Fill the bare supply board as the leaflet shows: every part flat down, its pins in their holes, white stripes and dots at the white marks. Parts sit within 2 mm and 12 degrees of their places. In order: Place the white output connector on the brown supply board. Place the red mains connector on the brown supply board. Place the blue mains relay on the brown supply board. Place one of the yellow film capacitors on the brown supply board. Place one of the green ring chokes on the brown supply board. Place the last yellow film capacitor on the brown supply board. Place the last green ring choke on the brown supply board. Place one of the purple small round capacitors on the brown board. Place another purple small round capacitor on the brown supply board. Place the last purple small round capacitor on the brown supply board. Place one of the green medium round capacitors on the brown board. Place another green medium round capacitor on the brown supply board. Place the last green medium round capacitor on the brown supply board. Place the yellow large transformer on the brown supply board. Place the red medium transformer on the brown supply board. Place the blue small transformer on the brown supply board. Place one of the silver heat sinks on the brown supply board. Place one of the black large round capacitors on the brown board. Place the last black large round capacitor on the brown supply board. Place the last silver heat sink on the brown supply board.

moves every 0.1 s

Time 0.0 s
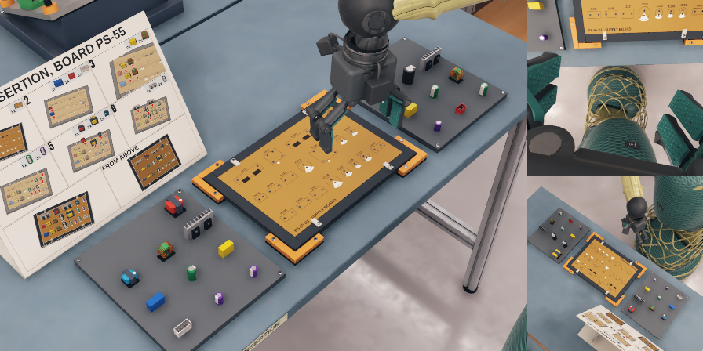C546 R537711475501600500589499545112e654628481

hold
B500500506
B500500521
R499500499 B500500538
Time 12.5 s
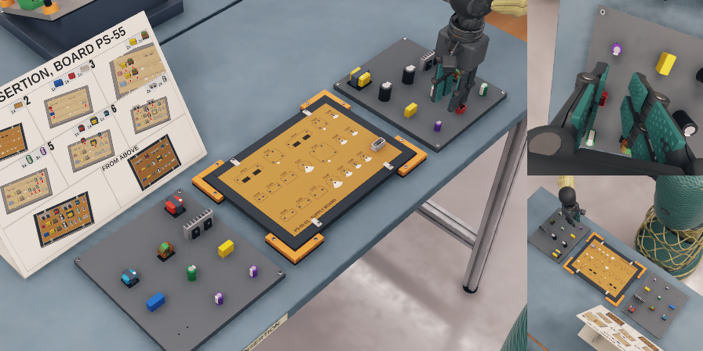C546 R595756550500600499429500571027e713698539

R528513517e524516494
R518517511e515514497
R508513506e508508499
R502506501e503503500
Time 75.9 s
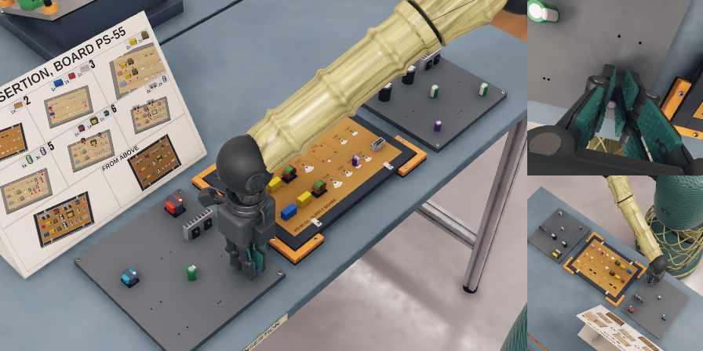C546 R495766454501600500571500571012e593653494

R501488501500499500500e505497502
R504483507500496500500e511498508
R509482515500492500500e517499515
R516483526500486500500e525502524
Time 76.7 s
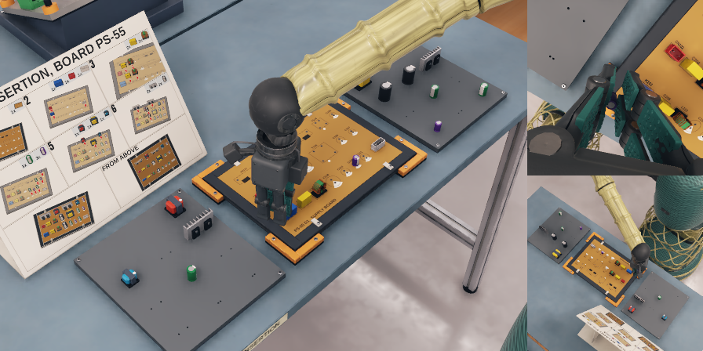C546 R508755476500600500535500594012e615656514

R530495550501472499500e541519536
R530497550501472499500e541520533
R530500550501472499500e540522530
R529500551501472500500e541522527
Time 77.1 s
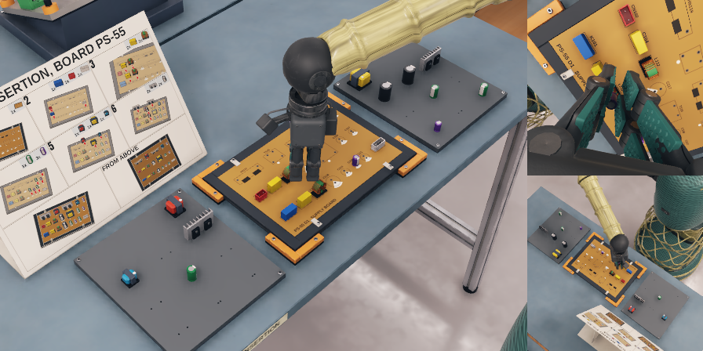C546 R521753498500600500493500600012e633665529

R530500551500471500500e541523525
R530503550500472499500e539523522
R529507549501473499500e536524519
R527508545501474499500e533523516
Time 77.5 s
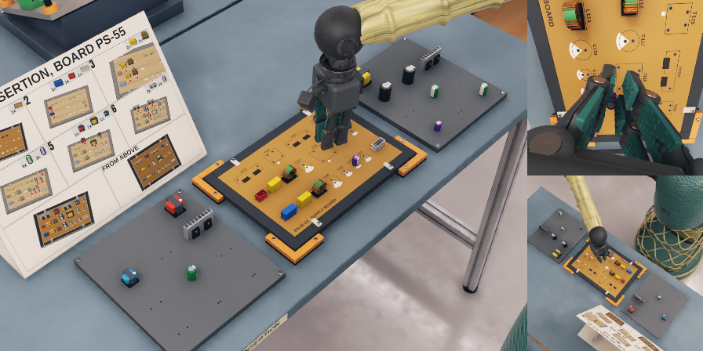C546 R534755520500600500452501588012e651676540

R523508539501478500500e528520513
R517512529501483500500
R511515519501489499500
R505512509500495499500
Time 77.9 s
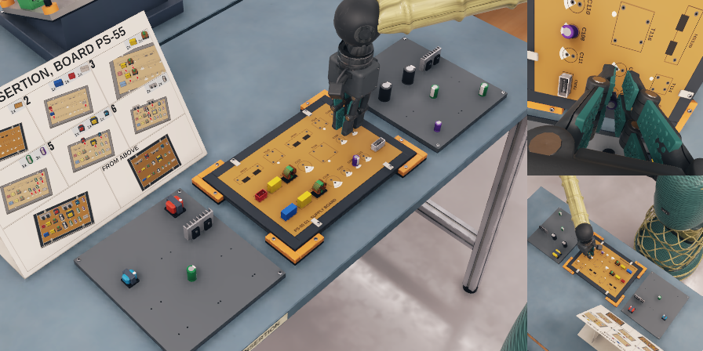C546 R543760534501600500430500572012e660683544

R501506502
R499502500
hold
hold
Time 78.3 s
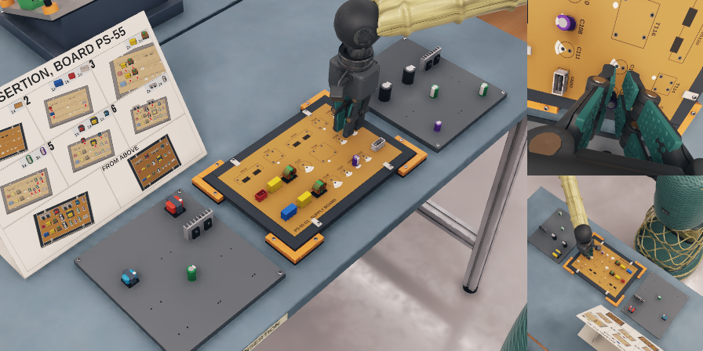C546 R543762535501600500430501571012e661684544

hold
R500501499
R500503499
R500504500
R500503500
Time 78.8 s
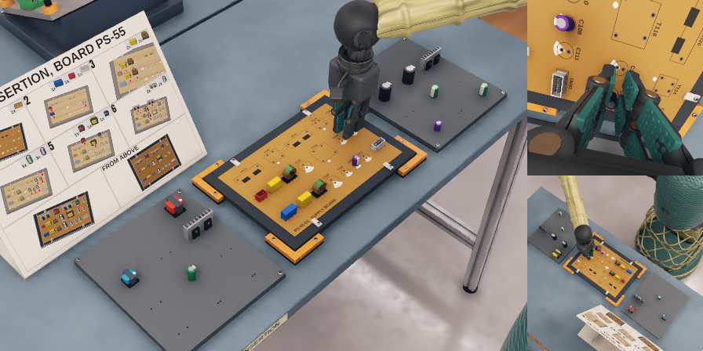C546 R543763534501600500430501571012e660685545

hold
R500500500
R500501499
hold
R500503499
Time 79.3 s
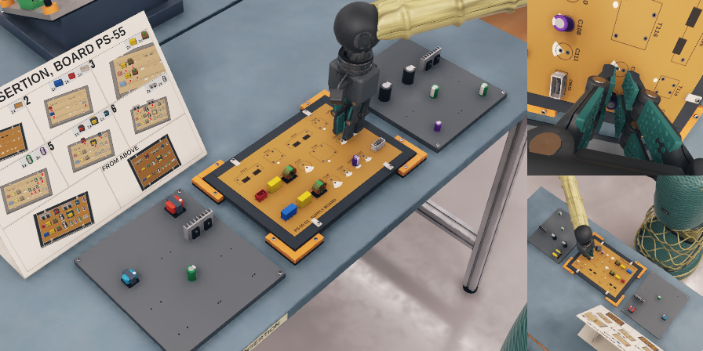C546 R543763534501600500430501571012e660685545

R500504500
R500503500
hold
hold
R500501500500500500510
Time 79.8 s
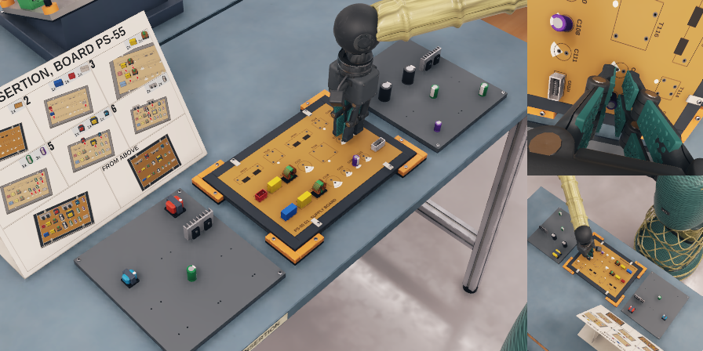C546 R543764534501600500430501571012e660685545

R500501500500500500508
hold
hold
hold
hold
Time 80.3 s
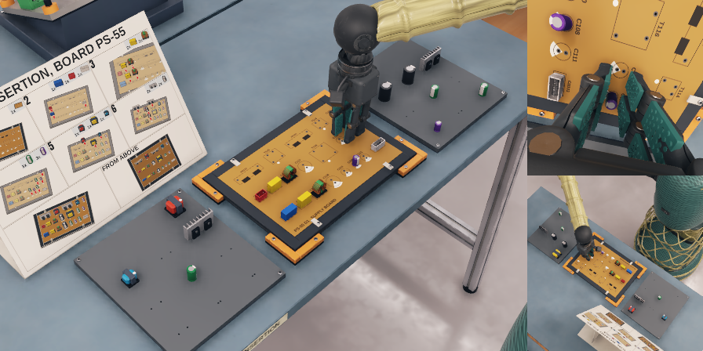C546 R543765534501600500430501571020e660685545

R500496499
R500492499e501500500
R499487500e502498499
R501483500e503495497
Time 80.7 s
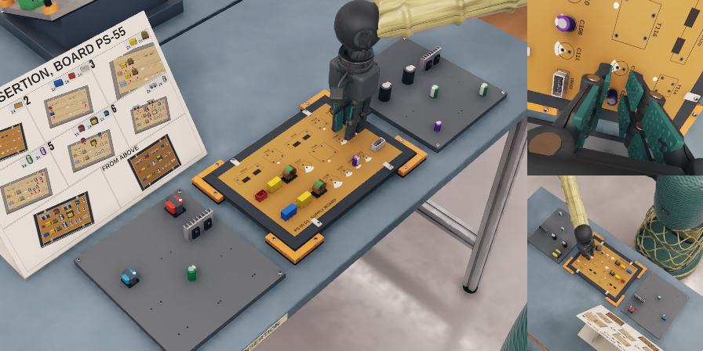C546 R543762534501600500430501571020e661685545

R508480500e511494497
R518481501501500500503
R531487502
R542493503500500500506
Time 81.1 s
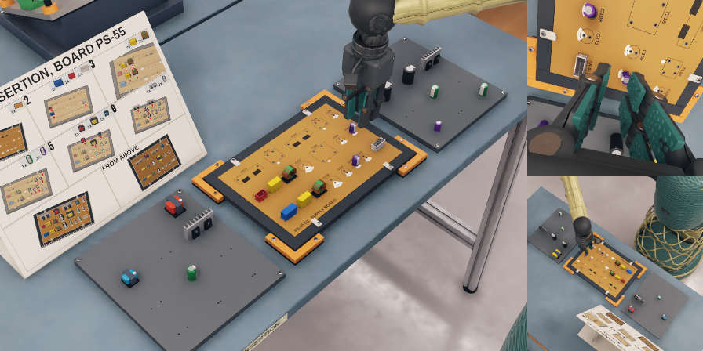C546 R551754535500600501430500571023e670682543

R552497504e554512499
R557501504e558517498
R555505504e555518496
R547508503499499499500
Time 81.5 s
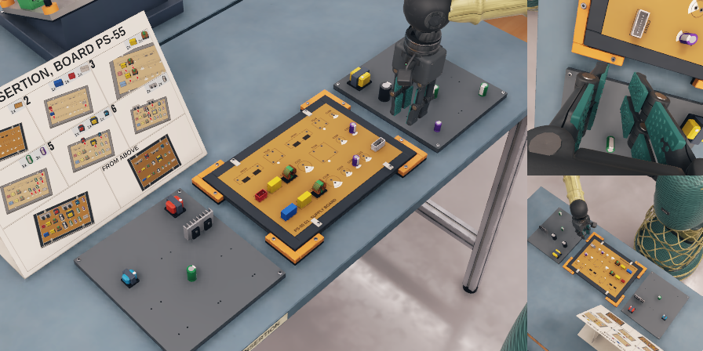C546 R574754537500600501430499571027e694688542

R535514502
R523518501
R511514500
R503507500
